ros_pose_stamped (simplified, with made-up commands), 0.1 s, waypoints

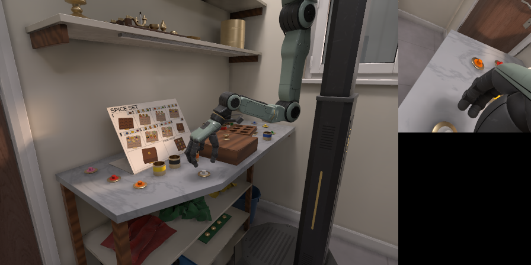R 254 425 63, -1 -1 -100, 49 87 -1, 58, tips 19 17 149, 31 95 150, 8 95 150, -13 49 80. Base. Camera -236 1053 402, 61 -74 -27, -77 -63 0
pose: {position: {x: 0.2542, y: 0.4255, z: 0.0630}, orientation: {x: -0.254, y: -0.967, z: 0.006, w: 0.001}}
gripper: {position: 0.0582}
thumb: {thumb_x: 0.0190, thumb_y: 0.0175, thumb_z: 0.1485}
index: {index_x: 0.0305, index_y: 0.0949, index_z: 0.1504}
middle: {middle_x: 0.0082, middle_y: 0.0947, middle_z: 0.1498}
ring: {ring_x: -0.0133, ring_y: 0.0488, ring_z: 0.0796}
base: {forward: 0.0000, left: 0.0000, turn_left: 0.000}

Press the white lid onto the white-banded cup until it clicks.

pose: {position: {x: 0.2548, y: 0.4266, z: 0.0596}, orientation: {x: -0.257, y: -0.966, z: 0.000, w: 0.002}}
gripper: {position: 0.0585}
thumb: {thumb_x: 0.0191, thumb_y: 0.0175, thumb_z: 0.1486}
index: {index_x: 0.0305, index_y: 0.0951, index_z: 0.1504}
ring: {ring_x: -0.0133, ring_y: 0.0490, ring_z: 0.0794}
base: {forward: 0.0006, left: 0.0000, turn_left: -0.001}
